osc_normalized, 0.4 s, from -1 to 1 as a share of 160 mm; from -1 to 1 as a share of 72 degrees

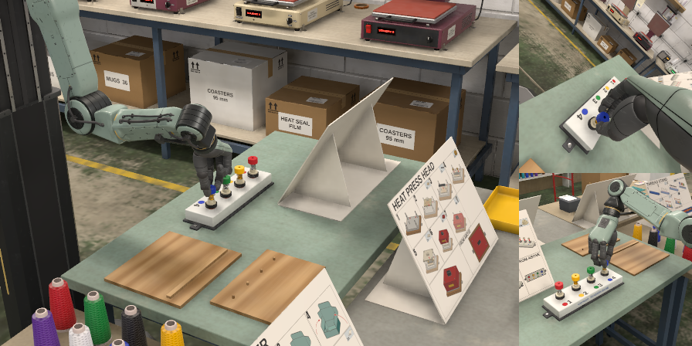R 467 126 98, 0 0 -100, -28 96 0, 20, tips 19 37 149, 31 76 151, 8 76 150, -14 49 78. Base. Camera 1587 -1248 988, -52 74 -43, 82 57 -2

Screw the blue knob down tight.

[-0.009, -0.002, -0.003, -0.003, -0.001, -0.487, 0.93, 0.004, 0.024, -0.011, 0.000, 0.000, 0.000, 0.000, -0.006, -0.006, 0.000, 0.002, -0.024, 0.000, 0.000, 0.000]
